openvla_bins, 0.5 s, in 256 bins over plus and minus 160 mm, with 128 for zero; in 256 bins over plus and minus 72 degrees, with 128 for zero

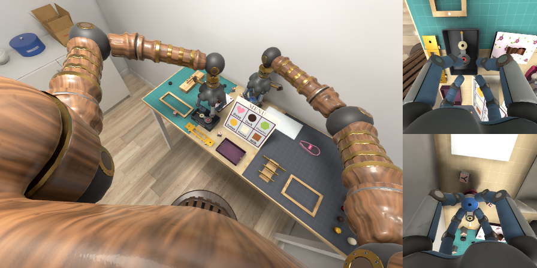R 319 -222 961, 0 46 89, -98 17 -9, 38, tips 0 -30 178, 29 -1 178, 0 28 179, -28 0 179. L 51 -139 851, 0 47 88, -7 -88 47, 49, tips 0 34 179, 34 0 179, 0 -35 179, -34 0 179. Camera 791, 0 -47 -88

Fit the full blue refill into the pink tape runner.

128 134 139 128 128 128 31 128 128 128 128 128 128 128 128 128 128 128 128 128 128 128 128 128 128 64 128 128 128 128 128 128 128 128 128 128 128 128
